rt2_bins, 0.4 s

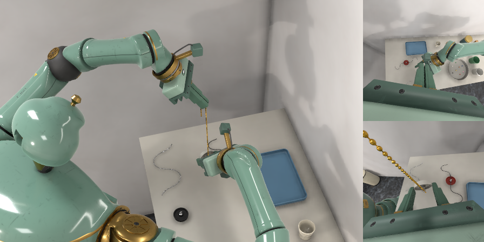R 472 -204 962, 28 67 -69, 89 -45 -8, 44. L 469 -197 1193, 26 -51 -82, -89 -45 0, 1. Camera -287 -709 2184, 52 40 -76, 55 -83 -7

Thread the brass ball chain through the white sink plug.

0 128 128 128 128 128 128 175 128 128 75 128 128 128 255
